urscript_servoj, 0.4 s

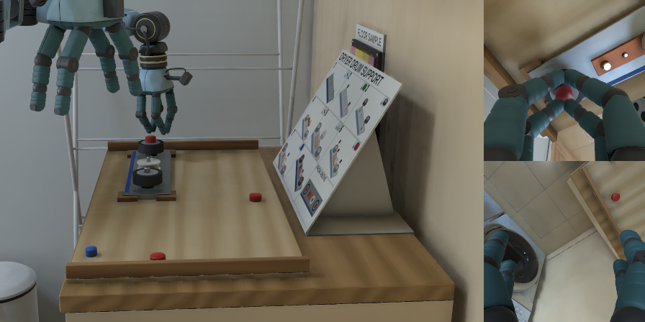R joints 119 -8 -120 31 -47 99 125, 569 -20 305, 0 0 -100, 0 100 0, 112, tips 19 -66 131, 19 66 131, -19 66 131, -19 -66 131. L joints 85 127 -94 112 -90 79 -101, 221 583 88, 5 0 -100, 9 -100 0, 0, tips 19 6 131, 19 -6 131, -19 -7 131, -19 6 130. Torso joints 736. Base. Camera 1146 -657 473, -47 83 -29, 87 50 1
servoj([2.0755, -0.1379, -2.0966, 0.5467, -0.8214, 1.7221, 2.1775]) # right
rq_move(0) # right
set_thumb([0.019, -0.066, 0.131]) # right
set_index([0.019, 0.066, 0.131]) # right
set_middle([-0.019, 0.066, 0.131]) # right
set_ring([-0.019, -0.066, 0.131]) # right
servoj([1.4912, 2.2239, -1.6443, 1.9502, -1.5679, 1.3758, -1.7603]) # left
rq_move(255) # left
set_thumb([0.019, 0.006, 0.131]) # left
set_index([0.019, -0.006, 0.131]) # left
set_middle([-0.019, -0.007, 0.131]) # left
set_ring([-0.019, 0.006, 0.130]) # left
set_torso([0.736])
set_base([0.000, 0.000, 0.0000])

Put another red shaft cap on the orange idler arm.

servoj([2.0742, -0.1386, -2.0969, 0.5448, -0.8216, 1.7222, 2.1765]) # right
servoj([1.4904, 2.1960, -1.6252, 1.9476, -1.5634, 1.3918, -1.7347]) # left
set_thumb([0.019, 0.011, 0.130]) # left
set_index([0.019, -0.009, 0.130]) # left
set_middle([-0.019, -0.009, 0.130]) # left
set_ring([-0.019, 0.009, 0.130]) # left
set_base([0.000, 0.000, 0.0003])
